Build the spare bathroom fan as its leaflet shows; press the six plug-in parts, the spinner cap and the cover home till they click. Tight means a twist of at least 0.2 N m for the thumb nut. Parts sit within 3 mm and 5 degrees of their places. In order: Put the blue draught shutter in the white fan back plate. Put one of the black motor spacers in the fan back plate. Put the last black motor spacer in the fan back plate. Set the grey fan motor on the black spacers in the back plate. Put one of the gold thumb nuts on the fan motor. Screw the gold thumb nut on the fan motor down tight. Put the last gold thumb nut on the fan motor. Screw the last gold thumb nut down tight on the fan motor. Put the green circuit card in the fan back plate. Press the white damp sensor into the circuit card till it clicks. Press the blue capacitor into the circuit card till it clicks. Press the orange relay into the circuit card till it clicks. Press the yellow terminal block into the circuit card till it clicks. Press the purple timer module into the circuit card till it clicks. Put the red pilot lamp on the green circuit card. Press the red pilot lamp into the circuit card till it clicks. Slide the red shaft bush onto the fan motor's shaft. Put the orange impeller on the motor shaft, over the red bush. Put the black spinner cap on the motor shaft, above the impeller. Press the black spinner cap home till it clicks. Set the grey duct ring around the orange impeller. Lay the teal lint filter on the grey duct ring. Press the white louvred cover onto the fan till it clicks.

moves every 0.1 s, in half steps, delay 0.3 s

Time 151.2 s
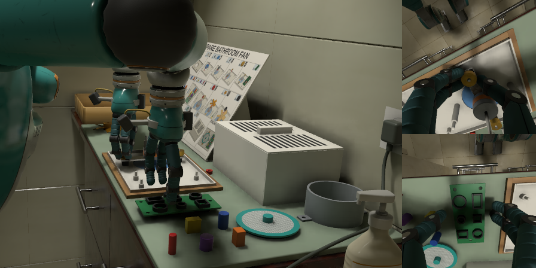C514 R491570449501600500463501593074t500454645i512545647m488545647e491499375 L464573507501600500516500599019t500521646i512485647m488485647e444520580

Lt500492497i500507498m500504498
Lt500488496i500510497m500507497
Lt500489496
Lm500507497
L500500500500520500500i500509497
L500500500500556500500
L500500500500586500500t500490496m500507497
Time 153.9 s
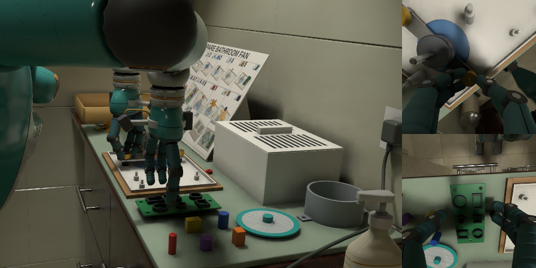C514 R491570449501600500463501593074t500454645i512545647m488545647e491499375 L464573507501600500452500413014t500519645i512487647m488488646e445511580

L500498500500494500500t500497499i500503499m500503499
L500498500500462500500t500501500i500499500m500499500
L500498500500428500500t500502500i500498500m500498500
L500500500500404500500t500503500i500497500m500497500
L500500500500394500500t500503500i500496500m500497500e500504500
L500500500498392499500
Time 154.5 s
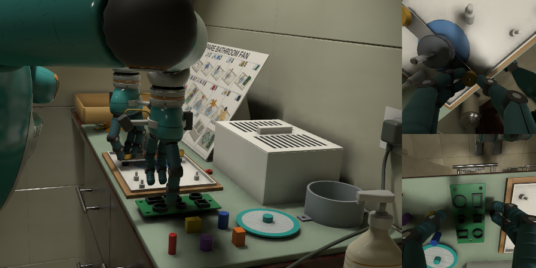C514 R491570449501600500463501593074t500454645i512545647m488545647e491499375 L464573507501600500469500405017t500520646i512486647m488487647e445511580

L500500500498390499500t500500499m500498500
L498502499499392502500t500498500i500497500m500497500
L498500499499392502500m500497500
L500500500500392500500t500499500m500497500
L500500500500390500500e500504500
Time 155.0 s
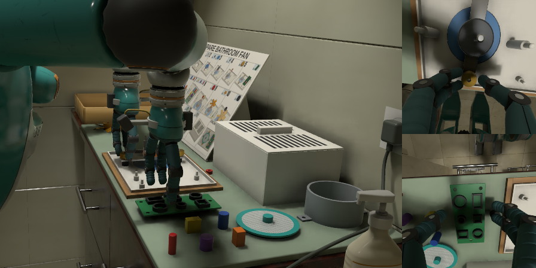C514 R491570449501600500463501593074t500454645i512545647m488545647e491499375 L464573507501600499568499427024t500523645i512481647m488482647e445514580

L500500500500392500500
L500500500500392500500
L500500500500392500500
L500500500500392500500
L500500500498390499500
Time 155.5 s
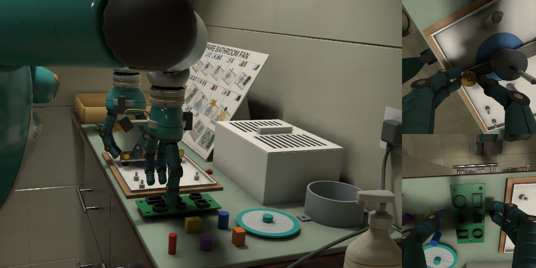C514 R491570449501600500463500593074t500454645i512545647m488545647e491500375 L464573507501600500600499508025t500522645i512480647m488480647e445516580

L500500500498392499500
L500500500500398500500e498506499
L500500500499410502500
L500500500500446500500
L500502500500480500500
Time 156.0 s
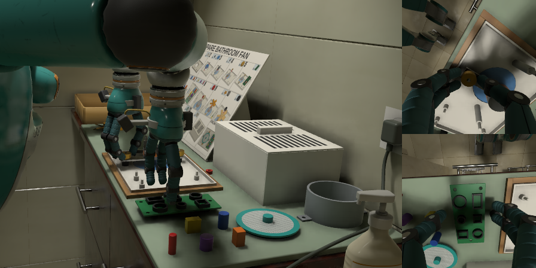C514 R491570449501600500464501593074t500454645i512545647m488545647e491499375 L464573507501600500539500592025t500522645i512480647m488479647e444519580

hold
hold
Lt500496500i500506499m500504500
Lm500505500
Lt500495500i500506499m500505500
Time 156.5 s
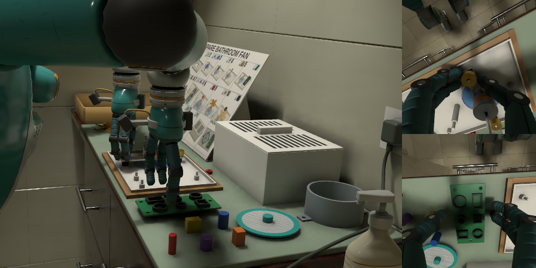C514 R491570449501600500463501593074t500454645i512545647m488545647e491499375 L464573507501600500515500599025t500522645i512480647m488479647e444520580

L498500499500508500500t500501500i500505500m500505500
L498500499500538500500i500500499m500505500
L500500500500574500500t500499500i500501500m500501500
L500500500500596500500t500492498i500503499m500502499
L500500500502604501500t500488496i500507498m500506497
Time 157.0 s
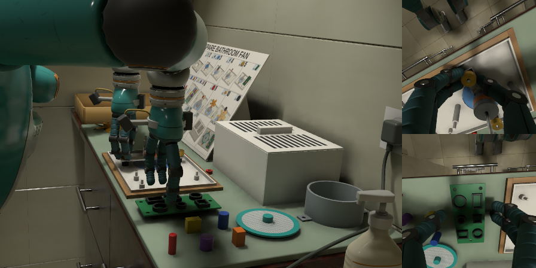C514 R491570449501600500463501593074t500454645i512545647m488545647e491499375 L464573507501600499527500596019t500521646i512485647m488485647e444520580

L500500500502608501500t500486495i500510497m500510496
L498500499500610500500t500488495i500508497m500509496
L498498499500610500500t500487495i500508497m500509496e502482504
L500498500500610500500
L500498500500610500500
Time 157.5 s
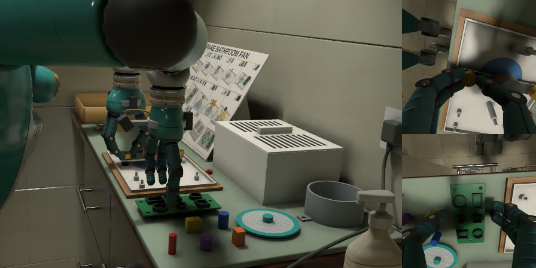C514 R491570449501600500463501593074t500454645i512545647m488545647e491499375 L464573507500600500597500525014t500518645i512487646m488487646e445517580

L500498500500608500500
L498498499501608498500
L498498499501608498500
L499498502500610500500
L499498502500610500500e500484500
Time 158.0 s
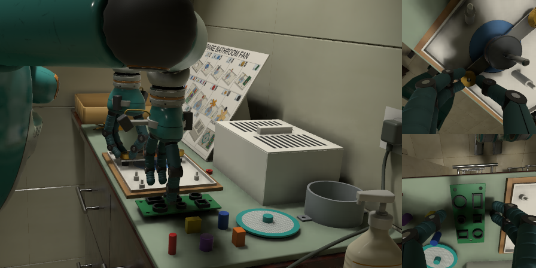C514 R491570449501600500463501593074t500454645i512545647m488545647e491499375 L464573507501600500580499440014t500518645i512487646m488487646e445514580

R500500500 L500498500500610500500
L500498500500608500500
L500498500500602500500
L500498500500588500500
L500498500500554500500
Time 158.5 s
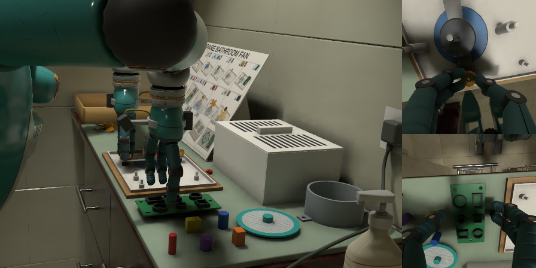C514 R491570449501600500464501593074t500454645i512545647m488545647e491499375 L464574507501600499491499400014t500518645i512486646m488487646e445511580

L500498500500520500500
hold
hold
Lt500494498i500505499m500504499
L500498500500496500500t500499500i500501500m500501500
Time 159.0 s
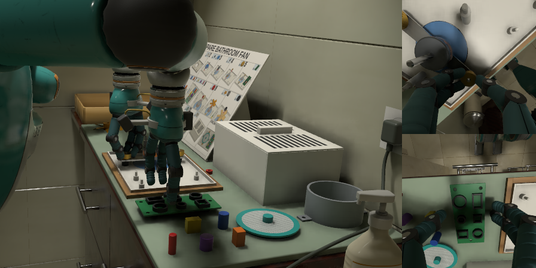C514 R491570449501600500463501593074t500454645i512545647m488545647e491499375 L464574507500600499452500412014t500518645i512486646m488486646e445511580

L500498500500472500500t500502500i500499500m500498500
L500498500500444500500t500503500i500497500m500497500
L500500500500426500500t500504499i500496499m500496499
L500500500500418500500i500496500e501500498
L500500500500416500500t500501500i500497500
L500500500500418500500i500496500m500497500
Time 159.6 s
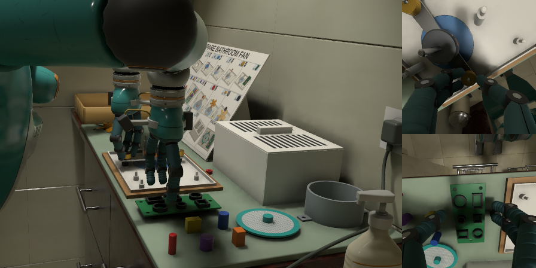C514 R491570449501600500463501593074t500454645i512545647m488545647e491499375 L464573507501600499492499400022t500522645i512483646m488483646e445512580

L500502500500422500500i500497500m500497501
L500500500500432500500
L500500500500458500500
L500500500500484500500
hold
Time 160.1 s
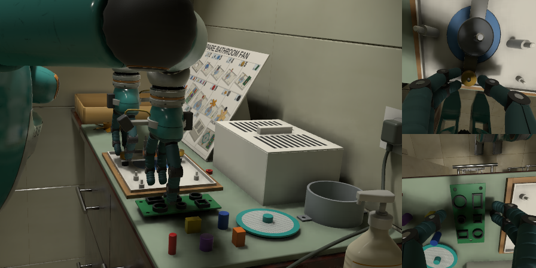C514 R491570449501600500463501593074t500454645i512545647m488545647e491499375 L464573507501600500554499416026t500522645i512479646m488479646e445513580

Lt500501500
Lt500496500i500504500m500504500
Lt500495500i500505500m500505500
L498502499m500505500
Lt500500499i500505500m500505500
Lt500501500i500505500m500505500
Li500499500m500505500
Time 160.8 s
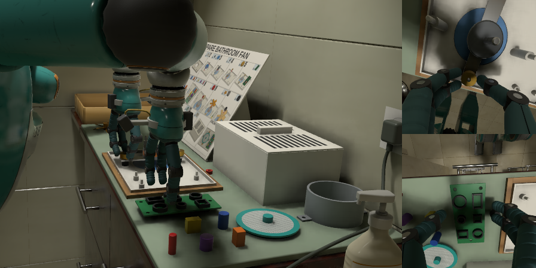C514 R491570449501600500463500593074t500454645i512545647m488545647e491499375 L464573507501600500560499420019t500519646i512483646m488483647e445513580

Li500499500m500506500
Lt500489496i500508497m500507497
Lt500480492i500516494m500513494
Lt500480491i500516494m500514493
L500500500500502500500t500480491i500516494m500514493
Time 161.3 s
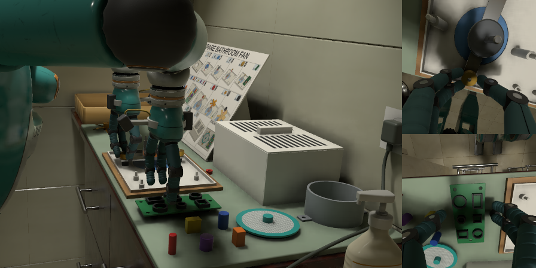C514 R491570449501600500463501593074t500454645i512545647m488545647e491499375 L463574507501600500560499420017t500520646i512484647m488487647e445513580

Lt500480491m500515493
L502498501500502500500t500477489i500519492m500517492
L502498501500512500500t500475487i500521491m500519491
L500498500500524500500t500473486i500521490m500520490
L500498500500530500500t500476487i500519491m500518491
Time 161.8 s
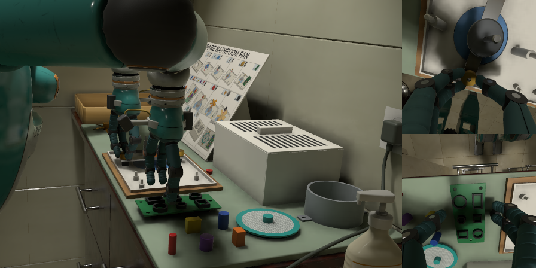C514 R491570449501600500463501593074t500454645i512545647m488545647e491499375 L463574507501600500558500419014t500518645i512486646m488488646e445513580

L500498500500532500500t500482492i500514494m500513494
L500498500500532500500t500481491i500515493m500514493
L500498500500530500500t500478489i500518492m500517492
L500498500500530500500t500476488i500521491m500519491
L502498501498532499500t500475487i500522490
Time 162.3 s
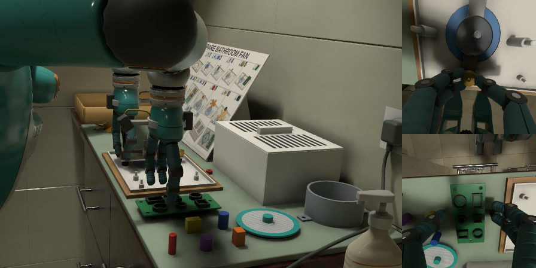C514 R491570449501600500463501593074t500454645i512545647m488545647e491499375 L463574507500600500533500406013t500517644i512486646m488489646e445513580

L502498501498532499500
L500498500500532500500
L501498498500532500500
L501498498500532500500
L501498498500530500500
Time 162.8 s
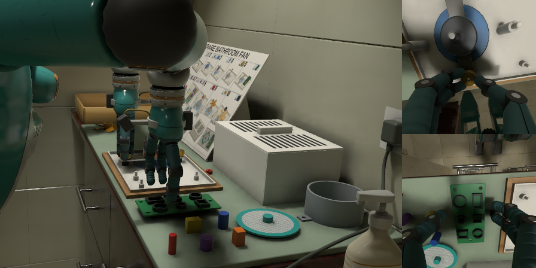C514 R491570449501600500463501593074t500454645i512545647m488545647e491499375 L463574507501600499508499400012t500517644i512486646m488489646e445513580

L501498498500530500500e501490498
L503498499500524500500
L503498499500516500500
L501500498498512499500
L501498498498510499500
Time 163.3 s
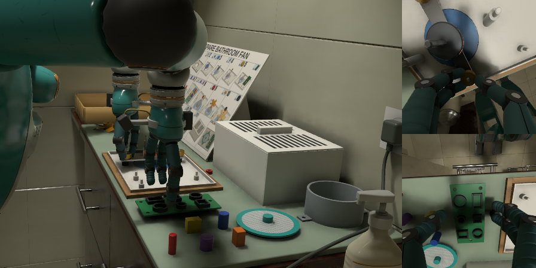C514 R491570449501600500463501593074t500454645i512545647m488545647e491499375 L463574507500600500482500402012t500516644i512486646m488489646e445511580

L503498499500510500500
L503498499500510500500
L503498499500512500500
L503498499500512500500
L501498498500512500500
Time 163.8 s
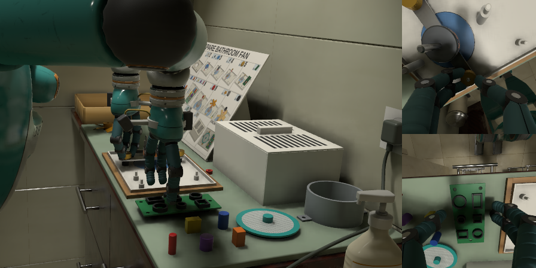C514 R491570449501600500463501593074t500454645i512545647m488545647e491499375 L463574507500600500473500404012t500516644i512486646m488489646e445511580

L501498498498510499500
L503498499498510499500
L503498499500510500500
L503498499500508500500
hold
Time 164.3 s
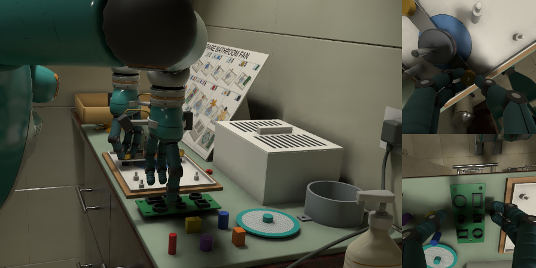C514 R491570449501600500463501593074t500454645i512545647m488545647e491499375 L463574507501600499464500407012t500517644i512486646m488489646e445511580

hold
L500500500500500500500
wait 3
R500518500 L503498499t500479490i500520491m500515493
R500534500 Lt500491496i500509497m500507497
R500538500 Lt500501500i500499500m500499500
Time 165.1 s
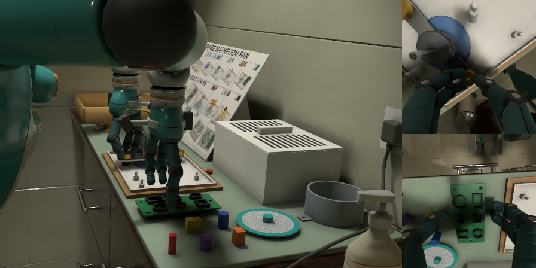C514 R491570449501600500464501593074t500454645i512545647m488545647e491499375 L463574507500600500461500408012t500517644i512485646m488490646e445511580

R500530500 Lt500502500i500498500m500498500
R500518500 Lt500502500i500497500m500497500
L501496498t500503500i500496500m500497500
R500502500 L495478509500496500500t500505500i500494500m500491500
L489460524500492500500t500505501m500490500
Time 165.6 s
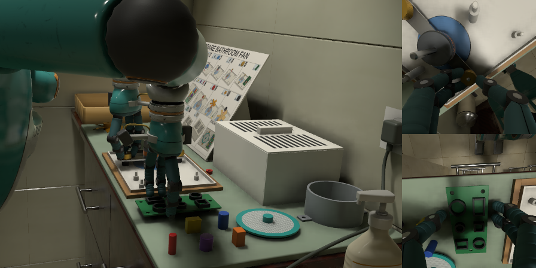C514 R491578449501600500463501593074t500454645i512545647m488545647e492504376 L463574507500600500461500408018t500520644i512483646m488487646e445511580

L479450553500482500500t500502501i500497500m500492500
L473452579499472502500m500497500
L487466599499468502500
L508482606499468502500
L529498607500470500500
